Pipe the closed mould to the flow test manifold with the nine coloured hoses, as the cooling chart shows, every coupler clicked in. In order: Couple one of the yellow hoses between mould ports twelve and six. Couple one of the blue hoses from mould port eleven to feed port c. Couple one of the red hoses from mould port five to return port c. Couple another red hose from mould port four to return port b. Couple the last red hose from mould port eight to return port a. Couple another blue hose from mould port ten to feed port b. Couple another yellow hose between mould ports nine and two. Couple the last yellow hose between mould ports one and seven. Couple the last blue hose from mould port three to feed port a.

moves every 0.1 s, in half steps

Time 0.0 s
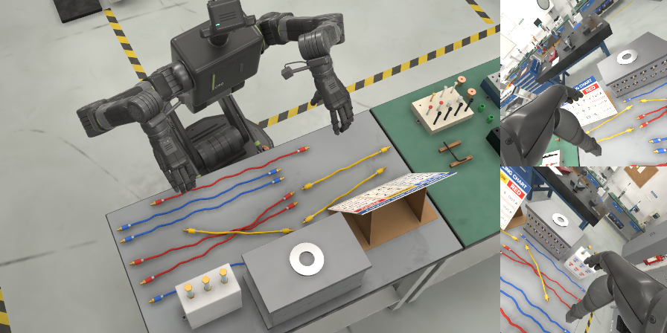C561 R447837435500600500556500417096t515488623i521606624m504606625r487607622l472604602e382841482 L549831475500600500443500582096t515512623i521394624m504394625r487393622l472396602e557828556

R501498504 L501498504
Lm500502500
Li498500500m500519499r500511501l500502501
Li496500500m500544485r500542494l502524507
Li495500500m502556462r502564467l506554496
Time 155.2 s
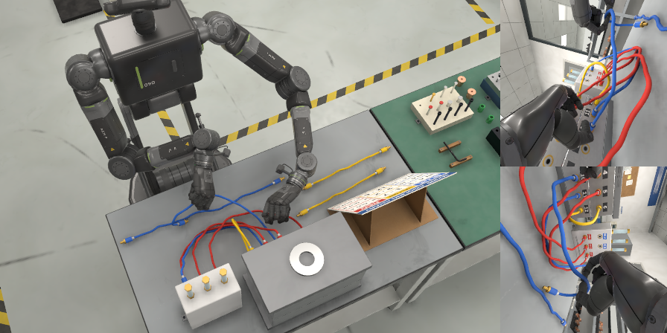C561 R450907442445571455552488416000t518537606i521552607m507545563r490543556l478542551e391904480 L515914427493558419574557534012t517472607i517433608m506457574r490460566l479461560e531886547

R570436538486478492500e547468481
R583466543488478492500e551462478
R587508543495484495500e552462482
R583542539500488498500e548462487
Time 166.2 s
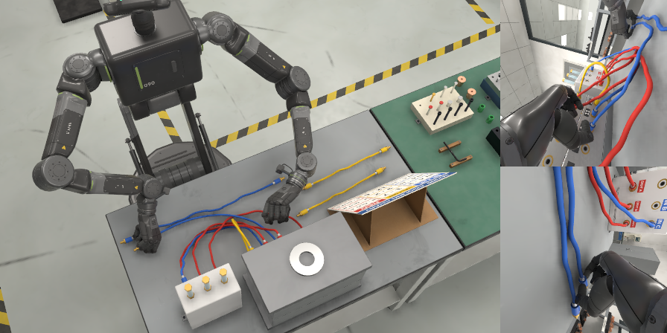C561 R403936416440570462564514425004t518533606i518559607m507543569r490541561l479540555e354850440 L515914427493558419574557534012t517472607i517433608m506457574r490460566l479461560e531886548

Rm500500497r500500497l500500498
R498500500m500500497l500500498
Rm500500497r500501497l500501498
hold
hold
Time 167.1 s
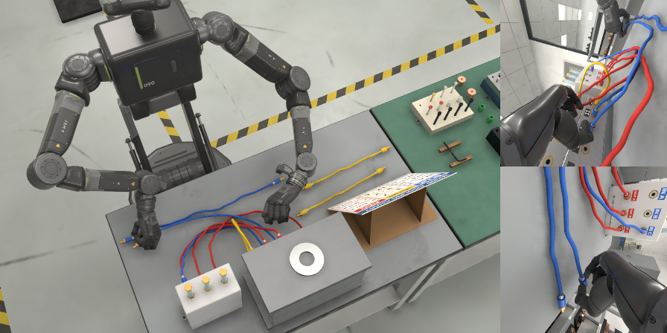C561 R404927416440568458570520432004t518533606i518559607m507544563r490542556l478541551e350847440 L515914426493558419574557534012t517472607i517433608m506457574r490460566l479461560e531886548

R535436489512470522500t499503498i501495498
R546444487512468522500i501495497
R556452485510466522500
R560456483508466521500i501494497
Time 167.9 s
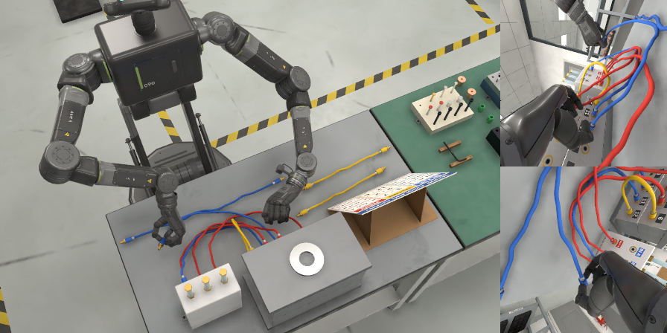C561 R427909408446557438583549473004t518533606i518559608m507545562r490543556l478542550e364831438 L515914426493558419574557534012t517472607i517433608m506457574r490460566l479461560e531886548

R567454479502462512500t500509495i502489494
R569454479504462509500t501510494i503488492
R569454477503460506500
R569454477502460502500t501513494i502485492
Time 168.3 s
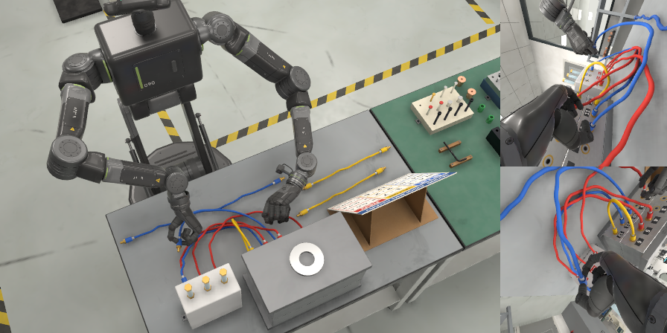C561 R442900403460555427584555496003t518534605i523559608m507545562r490543556l478542550e371825439 L515914427493558419574557534012t517472607i517433608m506457574r490460566l479461560e531886548

R569454475502458500500
R566458473504460497500e517480505
R550482464505462495500
R531510460507464493500
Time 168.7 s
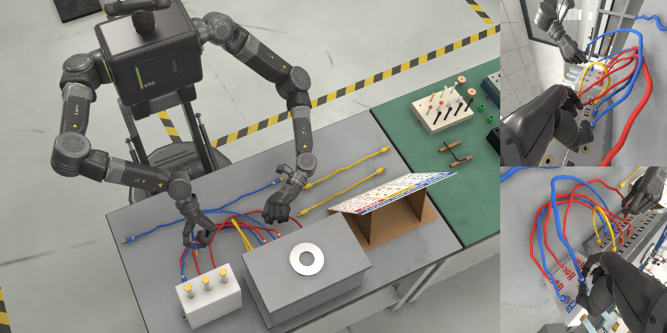C561 R455895397482558420582553520003t517534606i522558608m507545562r490543556l478542550e374822439 L515914427493558419574558534012t517472607i517433608m506457574r490460566l479461560e531886548

R505534462507468493500
R486542470505472495500
R478540480504480497500t503510495i499488492
R481530487502488500500t503506497i498492494r500501500
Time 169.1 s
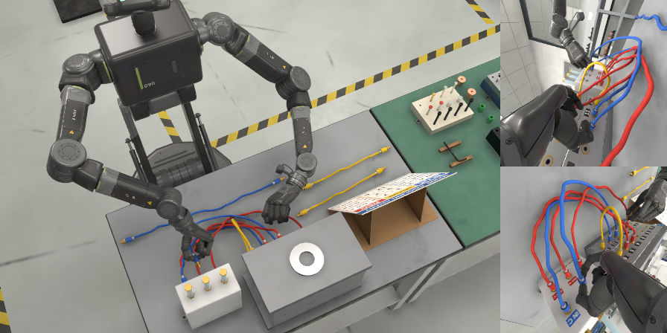C561 R454903391497561421579550535002t517534606i526557608m507545562r490543556l478542550e370828438 L515914426493558419574557534012t517472607i517433608m506457574r490460566l479461560e531886548

R489518494t502504498i496493495
hold
Rt502505498i498492496
Ri500493496
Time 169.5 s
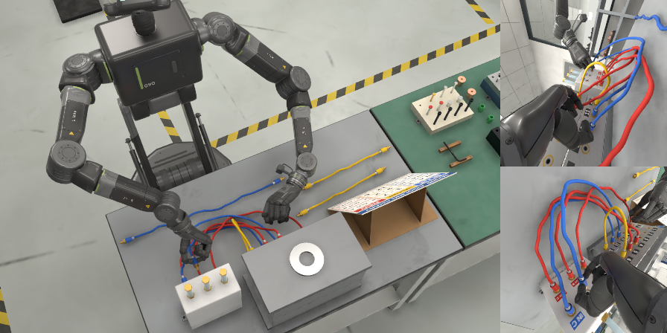C561 R454904390498561421579550536004t519533607i518559608m507545562r490543556l478542550e369830438 L515914427493558419574557534012t517472607i517433608m506457574r490460566l479461560e531886548

hold
hold
R504498491504500501500
R510496478509498504500
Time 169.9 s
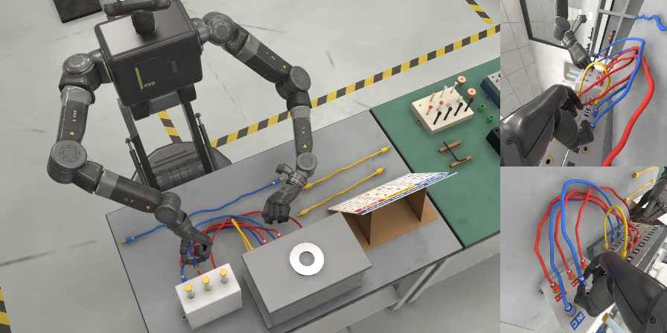C561 R454904389497563422578550537004t519533607i518558608m507545562r490543556l478542550e370830438 L515914427493558419574557534012t517472607i517433608m506457574r490460566l479461560e531886548

R515494471509498504500
R514494475509498502500
R511496482
R504496487502500502500e517500503
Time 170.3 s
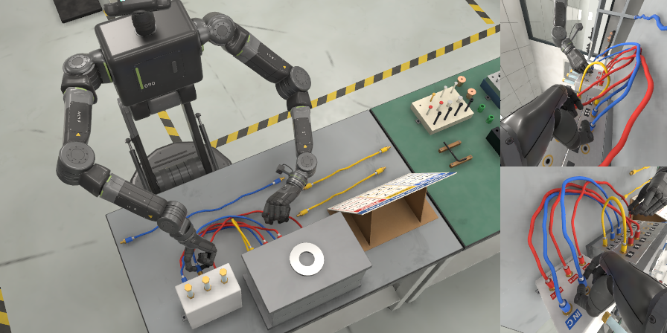C561 R457904384497566425577549541004t519532607i518559608m507545562r490543556l478542550e375832438 L515914426493558419574557534012t517472607i517433608m506457574r490460566l479461560e531886548

R502498491
R502496491
Rt499506497i501494497
hold
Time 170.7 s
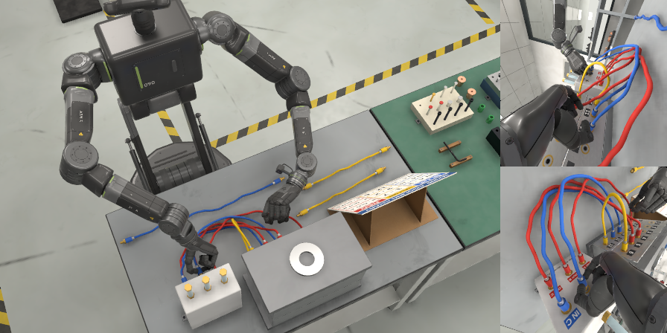C561 R458904383496567425576550541004t519532607i518558608m507545562r490543556l478542550e377832439 L515914427493558419574558534012t517472607i517433608m506457574r490460566l479461560e531886548

hold
R500496498
R501496494t500509495i502491495m500500501l500500501
R502496489t500511494i502489494
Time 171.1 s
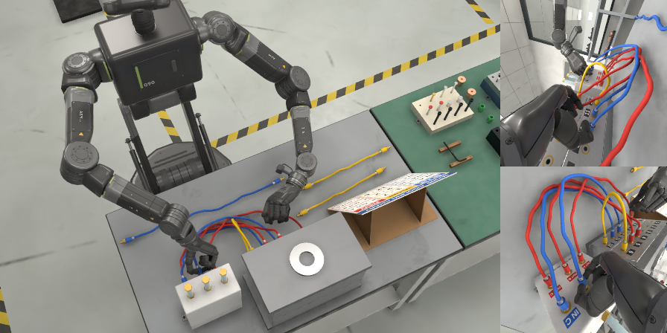C561 R458904382496567425576550541004t519533607i518559608m507545562r490543556l478542551e377833439 L515914427493558419574557534012t517472607i517433608m506457574r490460566l479461560e531886548

R504498487t500513493i503487493
Rt500515492i503485492
R500498492t499517490i502484490
Rt500519489i499483488
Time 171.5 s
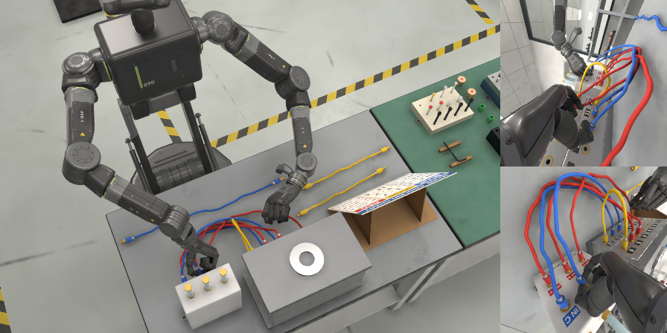C561 R458904381496567426576550541004t518533607i520558608m507545563r490544556l478542551e379834439 L515914426493558419574557534012t517472607i517433608m506457574r490460566l479461560e531886548

Rt502521487i503480486
R500496498500500498500
hold
hold
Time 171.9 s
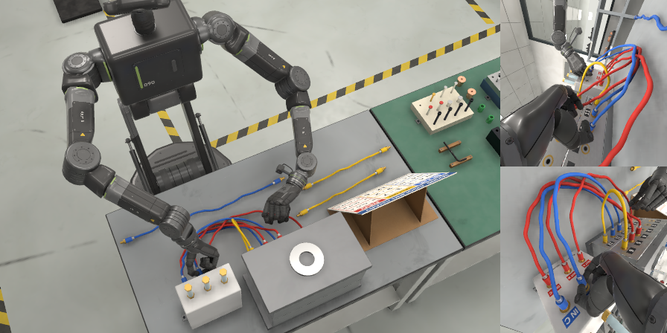C561 R459904381497567426577550541004t519532607i518558608m507545563r490544556l478542551e378834439 L515914427493558419574557534012t517472607i517433608m506457574r490460566l479461560e531886548

R498496500t501515492i503487492
R496496503t500504498i501496498
Rt500499500i500501500
R497496505t500498500i500502500
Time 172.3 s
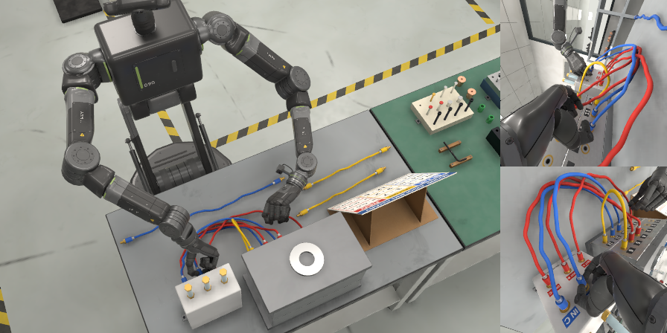C561 R459904381497567425577549541005t519532607i518558608m507545563r490544556l478542551e378833439 L515914426493558419574557534012t517472607i517433608m506457574r490460566l479461560e531886548

R495498505498500500500t500497500i500503500
R492500510496500499500t500497500i500503500
R485504519491502496500t499499500i499504500m500499504r500499502l500499501
R479506528489502494500t499500499m500498507r500498506l501498505
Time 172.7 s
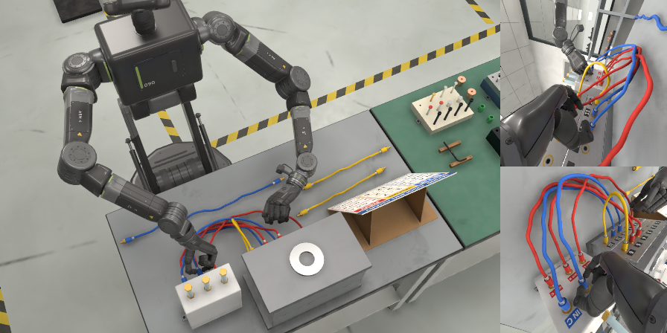C561 R457904383497563423578550538009t519529607i518563608m507544565r490543557l478542552e376832438 L515914426493558419574557534012t517472607i517433608m506457574r490460566l479461560e531886548

R484504525491502496500t499501499m500498508r500498504l500499503
Rm499500506r500498506l501498505
Rm499500504r500499505l500500503
R498498500m500500503r500499505l500500502
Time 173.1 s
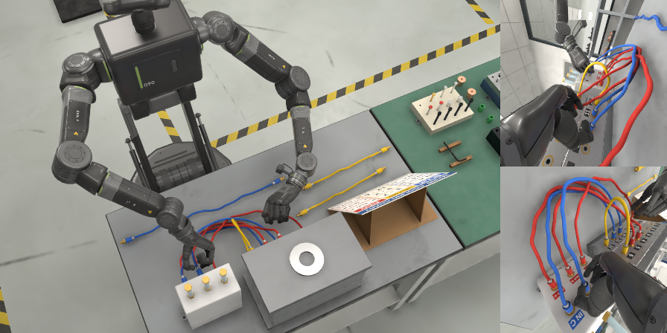C561 R456905386498561421579550536009t518530606i518564608m506543573r490540564l478540557e373831438 L515914427493558419574557534012t517472607i517433608m506457574r490460566l479461560e531886548

Rm500500502r500500502l500500502
Rt500505500i501495500r500500501l501499502
hold
R498498500i501494500
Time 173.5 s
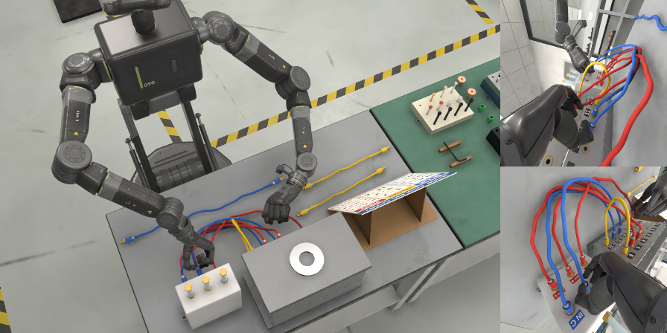C561 R456905386498561421579550536003t518534606i518560608m506543574r490540566l479539559e373831438 L515914426493558419574557534012t517472607i517433608m506457574r490460566l479461560e531886548

Ri501494500
R500498498i500494500
R501496496t499501500i500494500
R504496491t499502500i500494499
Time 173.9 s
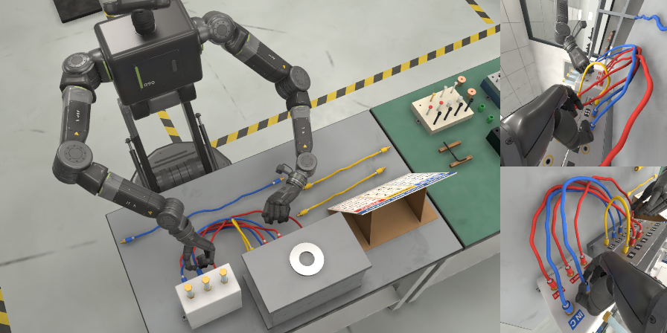C561 R456905385498562421579550537000t518535606i519554608m506543574r490540566l479539559e373831438 L515914427493558419574557534012t517472607i517433608m506457574r490460566l479461560e531886548

R505494485t500503500
R508492478t499499500i500499500e520502500
R509492474t500503498i501496497m500500499r500500499
R509492470t500507497i502492496m500500497r500500497l500500498
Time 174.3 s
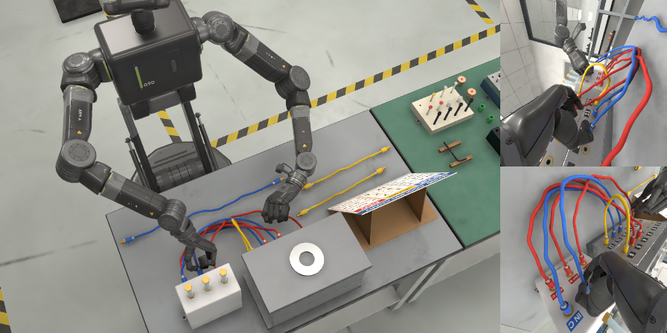C561 R457905384498562421578550537000t519535605i519553607m506543573r490540565l479539559e376832439 L515914427493558419574557534012t517472607i517433608m506457574r490460566l479461560e531886548

R504494469t500510496i502490495
R501498475m500500497r500500497l501500497
R504496479m500500497r500500497
R503492483m500500497l501501498
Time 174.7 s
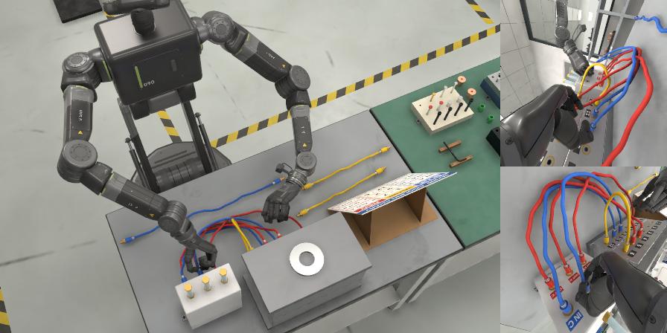C561 R457905383497562422578550537000t519536604i519552606m506543569r490540562l479539556e376832439 L515914427493558419574557534012t517472607i517433608m506457574r490460566l479461560e531886548

R499492492m500500497r500500497l500500498
R494494501m500500497l500500498
R491496508m500500497r500500497l500500498
R492496510m500500497l500501498
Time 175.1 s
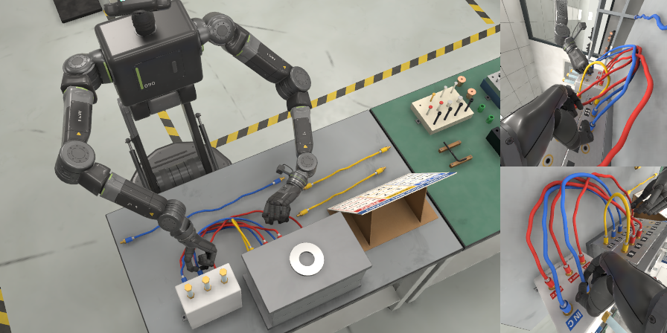C561 R457905384498561421579550537000t518536605i519552607m506543566r491540559l479540553e375831438 L516914426493558419574557534012t517472607i517433608m506457574r490460566l479461560e531886548

Rt500510496r500501498l500501498
Rt500507497i502493496m500501498
R495498505t500508496i502491495r499501499l500501499
Rt500509495i501490494r499501499l500501499
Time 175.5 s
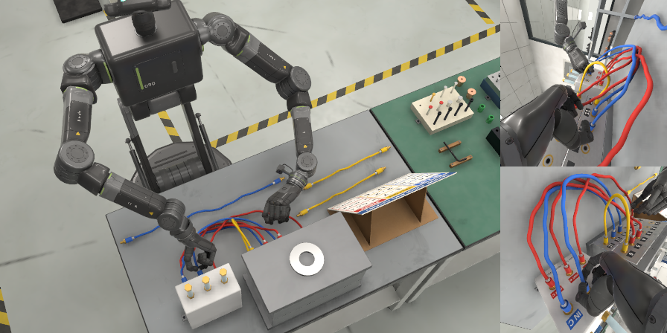C561 R457905384498561421579550536000t518536606i520553608m506544563r490541557l478541552e374831438 L515914426493558419574557534012t517472607i517433608m506457574r490460566l479461560e532886548

Rt500510494i500489493m500501499
R496498503t500508496i501493495m500500501r500501500l500500501
R498498500t499500499i498502498m500499505r500500502l500500503
R498498502t499494500i497511499m500500506r500499506l501498507
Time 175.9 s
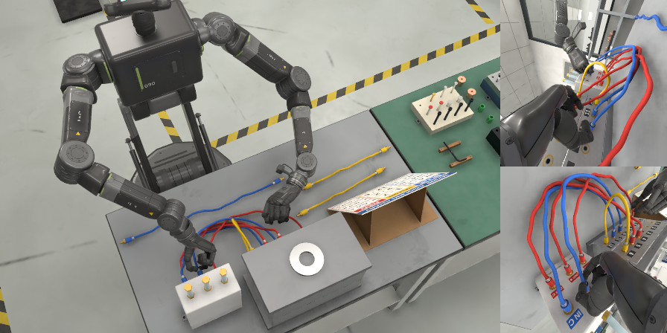C561 R457905384497561421579550536000t518536606i519555608m506544566r490542558l478541553e374831438 L515914427493558419574557534012t517472607i517433608m506457574r490460566l479461560e532886548

R499496504t499491502i497513500m500499508
R501484516t500491502i498512500m500498505 L498482500500498500500
R503470528t500496500i499505500m500499504r500500502l500500502 L496462501498492500500
R499460539497508496500m500500503r500500502e494464503 L496442503492484500500
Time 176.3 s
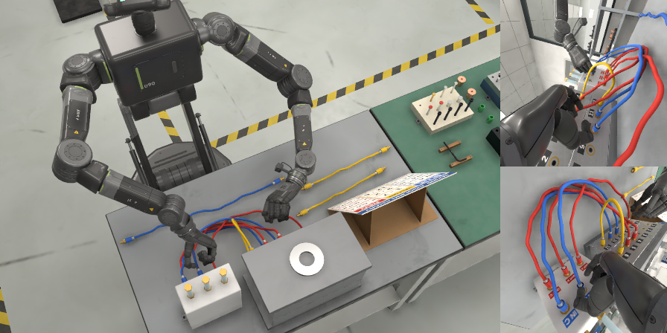C561 R457901388497561421579550536013t518527607i517567607m506543573r490541563l479539559e373829438 L515910426495557418573558536012t517472607i517433608m506457574r490460566l479461560e533885549

R492456542497518494500i500499500m500501502r500500502l500500501e487460505 L495438505486476503500
R481462540496528491500r500500502e482470503 L499434514482470503500
R470472534498532488500e476480502 L503436528484466501500
R459482530495536487500 L511446549491466496500
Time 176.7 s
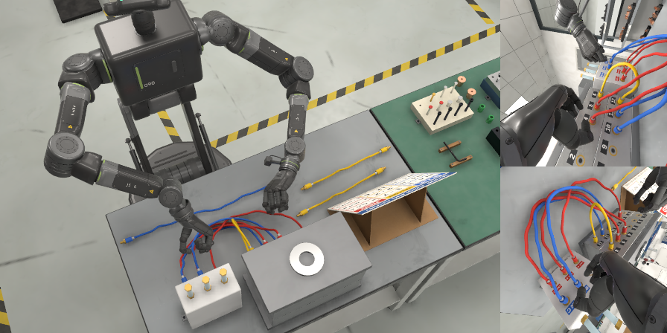C561 R453895395487560421587545519012t518528606i517566608m506543574r490541565l479539559e370822439 L516897430513549414564563545012t517472607i517433608m506457574r490460566l479461560e534885557

R454486525495536487500 L518458572499468492500
R451490523495536485500 L517470580512474488500
R449492522495536487500 L517480578524482487500
R451492519495536487500 L521486567532488488500
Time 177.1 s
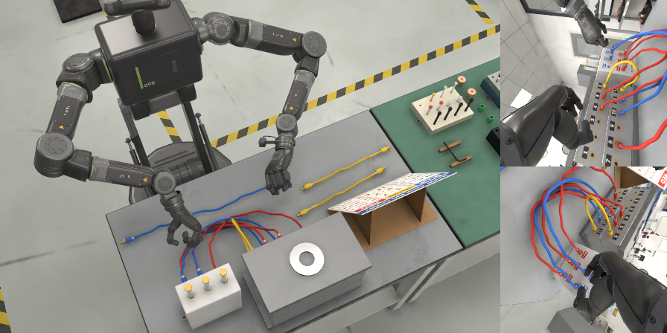C561 R443893399473559424593536495012t518528606i517566608m506543574r490541565l479539559e363823439 L521892445530555422560552560012t517472607i517433608m506457574r490460566l479461560e545867569

R452494517495536487500 L519492559535492491500
R451494519495534487500 L516492554537494491500
R451494519496532489500 L513494550537496493500
R457494518496526491500 L510494545528496497500
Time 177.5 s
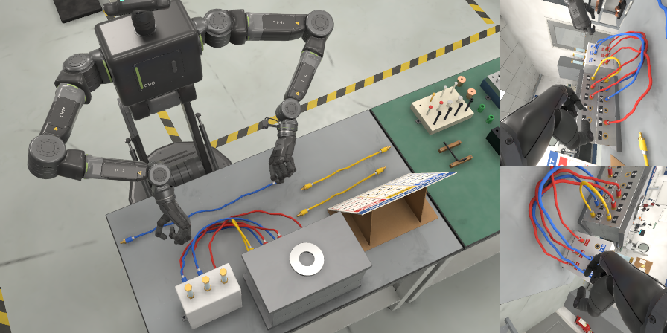C561 R433892403462560430592527473012t518528606i517566608m506543574r490541566l479539559e357825439 L525892456537570439560533573012t517472607i517433608m506457574r490460566l479461560e550845573

R464496515499518494500 L507494537514496499500
R478496510 L502496524
hold
hold
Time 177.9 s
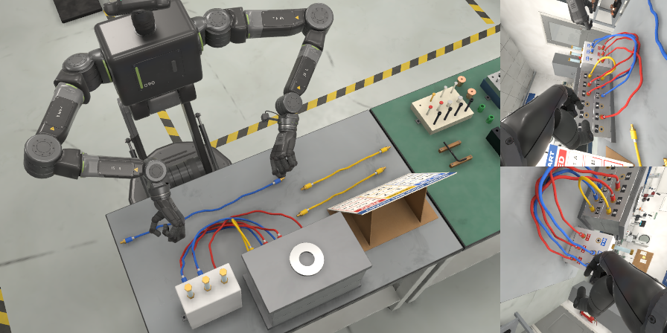C561 R429892405459561432591525468012t518528606i517566608m506543574r490541565l479539559e354826439 L526891461537572442559530575012t517472607i517433608m506457574r490460566l479461560e549842576

hold
hold
R496498501
B500503500
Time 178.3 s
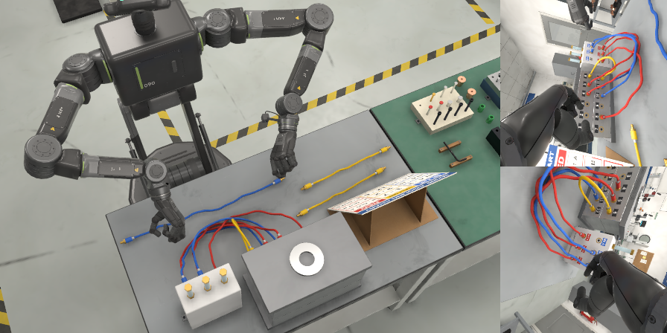C561 R429892405459561432591526468012t518528606i517566608m506543574r490541566l479539559e354826439 L526891460537572442559530575012t517472607i517433608m506457574r490460566l479461560e549842576

B501510500
B502519500
L505500503500500500500 B503528500
B504536500
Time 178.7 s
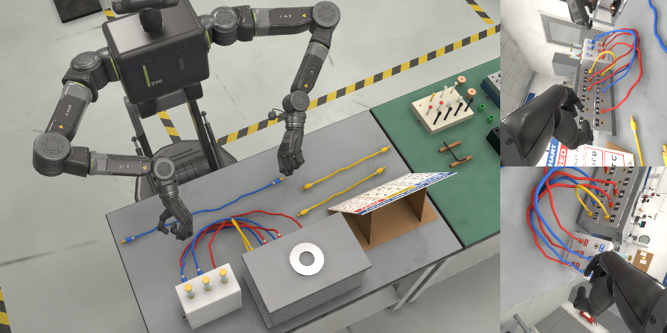C561 R437892407459561432591526468012t518528606i517566608m506543574r490541566l479539559e361825442 L533891463538572442559530575012t517472607i517433608m506457574r490460566l479461560e556842579

B505544501
B506550501
B506555501
L500498502 B506558500
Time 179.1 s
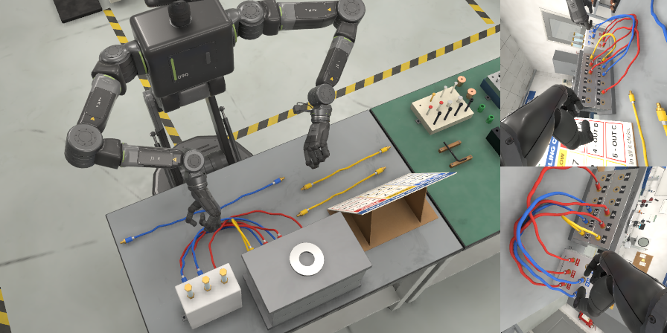C561 R459892414459561432591526468012t518528606i517566608m506543574r490541565l479539559e381825448 L555891470538572442559530575012t517472607i517433608m506457574r490460566l479461560e576842585

B506560500
B507562500
B507561501
B507560501
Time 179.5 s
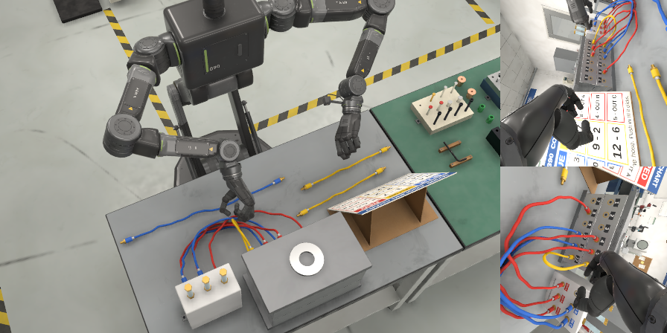C561 R481892421459561432591526468012t518528606i517566608m506543574r490541566l479539559e406825456 L577891478538572442558530575012t517472607i517433608m506457574r490460566l479461560e601842593

B506556501
B505551500
B505545500
B504538500
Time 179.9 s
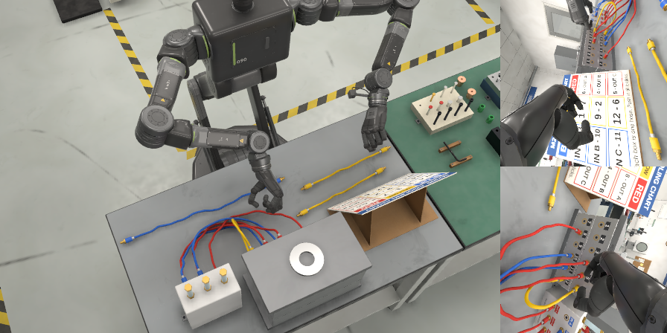C561 R505892429459561432591526468012t518528606i517566608m506543574r490541566l479539559e427826463 L601891485538572442558530575012t517472607i517433608m506457574r490460566l479461560e622842600

B503530501
B502522500
B502513500
hold
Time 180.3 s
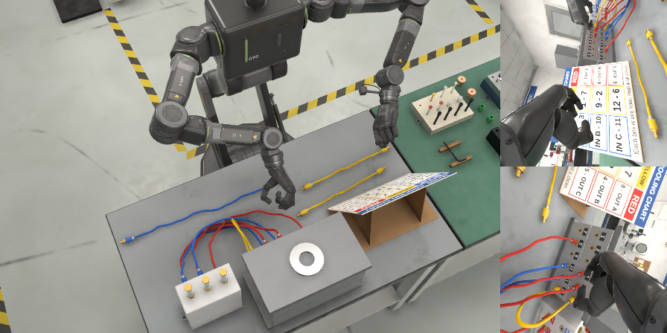C561 R513892432459561432591526468012t518528606i517566608m506543574r490541566l479539559e437826466 L609891488538572442558530575012t517472607i517433608m506457574r490460566l479461560e632842603

hold
hold
hold
hold
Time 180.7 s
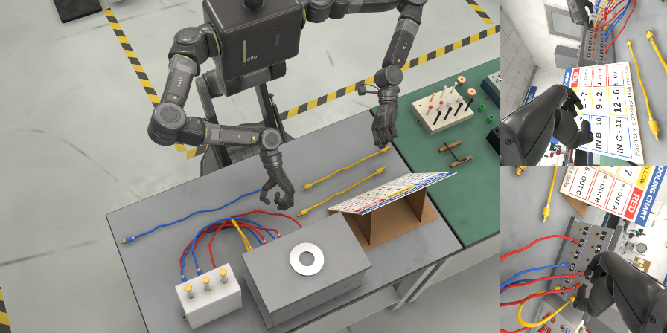C561 R512892431459561432591526469012t518528606i517566608m506543574r490541566l479539559e437826466 L608891488538572442558530575012t517472607i517433608m506457574r490460566l479461560e632842604

hold
hold
hold
hold
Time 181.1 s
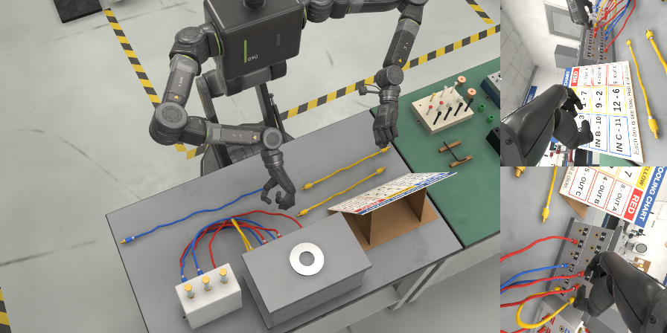C561 R513892431459561432591526469012t518528606i517566608m506543574r490541566l479539559e437825466 L609891488538572442558530576012t517472607i517433608m506457574r490460566l479461560e632842604

R498514500499508496500 L496514501502496498500
R500530500499516494500 L496534501504492497500
R500538502496524491500 L496550499509486492500
R502532500496530489500 L497554496512480490500
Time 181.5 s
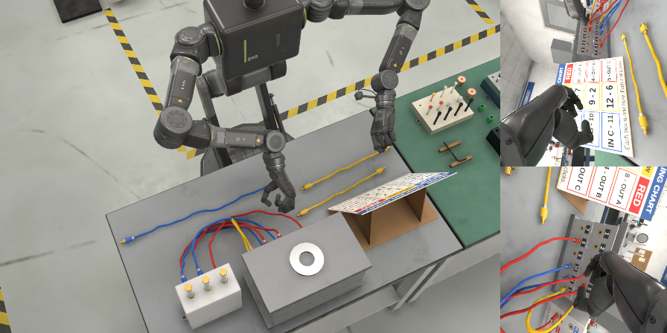C561 R513897432454562436588521457012t518528606i517566608m506543574r490541566l479539559e440829465 L609899488544573448554525580012t517472607i517433608m506457574r490460566l479461560e632844601

R502532500495534487500 L495556497514476487500
R500530498495536487500 L495556497514474487500
R500530500495536487500 L495556497514474487500
R500530500495536487500e536530499 L496554499514474487500
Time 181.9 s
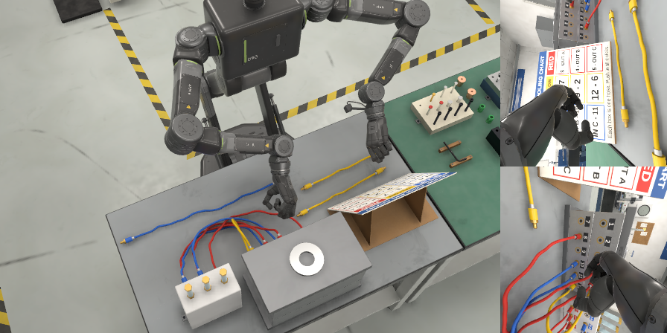C561 R513904431445565447576512436012t518528606i517566608m506543574r490541566l479539559e447837464 L609911487558573464540513591012t517472607i517433608m506457574r490460566l479461560e631851591

R500530500493536487500e539530501 L494554499514476489500
R500530500493536487500e535528502 L494552499512478490500
R500530500495536487500 L496544499510480490500
R500528498495534487500 L496538499509482492500e487522454
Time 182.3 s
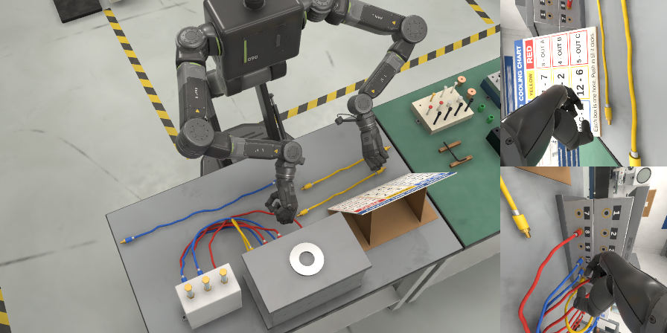C561 R513911432440569460558503419012t518528606i517566608m506543574r490541566l479539559e454843465 L609921488567572480527503596012t517472607i517433608m506457574r490460566l479461560e629857580

R498528500496526491500 L496530499507488495500
R498526500497516494500 L498522500
R498516500499508496500 L498512502
R498506502
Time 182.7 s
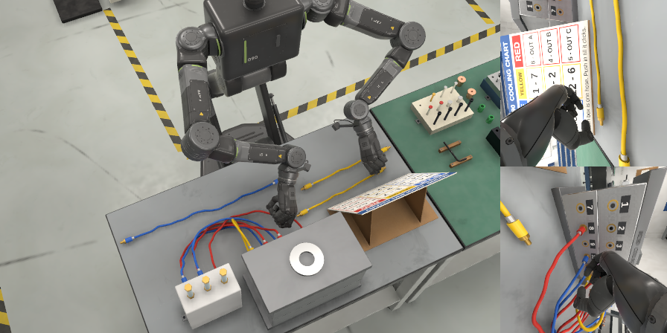C561 R513915432439571465549500413012t518528606i517566608m506543574r490541566l479539559e458848465 L609925488569571484523500597012t517472607i517433608m506457574r490460566l479461560e628860576

hold
hold
L498498500
L500508498
L500524492500500498500
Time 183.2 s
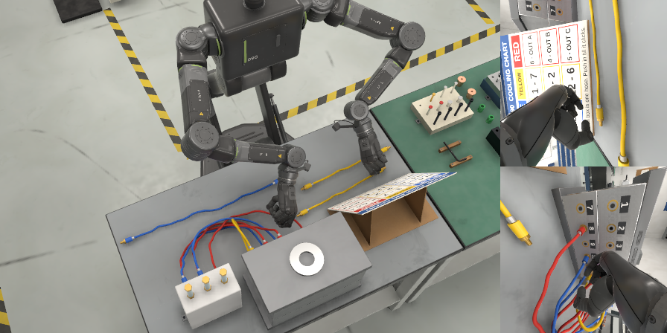C561 R513915432439571465550500413012t518528606i517566608m506543574r490541566l479539559e458848465 L609926487569571484523500597012t517472607i517433608m506457574r490460566l479461560e628860576

L502538489
L500540492
L499534496
L498526500
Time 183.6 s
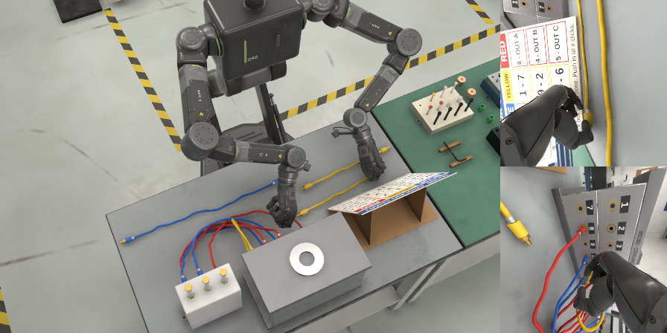C561 R513915432439571465550500413012t518528606i517566608m506543574r490541566l479539559e458848465 L609934486569570484523500597012t517472607i517433608m506457574r490460566l479461560e626864573

L495516507
L489506518
L488494523500498500500
L493480516500496500500
